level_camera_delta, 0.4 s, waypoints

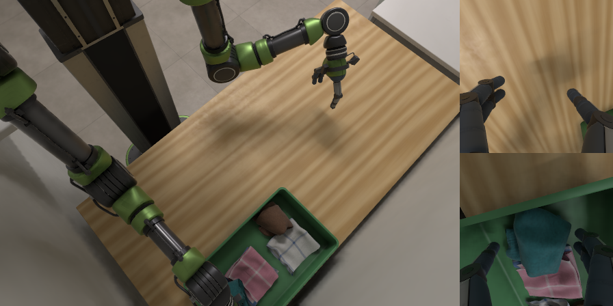R 0 925 -142, 4 100 -6, -56 7 83, 120, tips 0 -69 145, 12 68 147, -12 68 147. L 335 841 520, 5 98 -17, 30 -17 -94, 100, tips 0 59 145, 12 -58 146, -12 -58 146. Base. Camera 1750, 1 94 33, 100 -1 0

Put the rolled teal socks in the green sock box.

R498428502499502499499t500500500i500500500m500500500 L500500500500500500501t500500500i500500500m500500500 B500500500
